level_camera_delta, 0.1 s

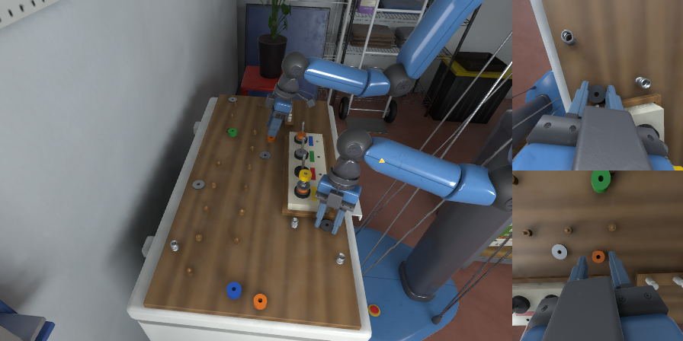R 67 585 827, -24 97 -1, -3 0 100, 41. L 196 621 462, -13 96 -26, -89 0 45, 34. Base. Camera 654, 2 69 73, 100 -2 0

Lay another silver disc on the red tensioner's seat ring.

L500488500500500500494
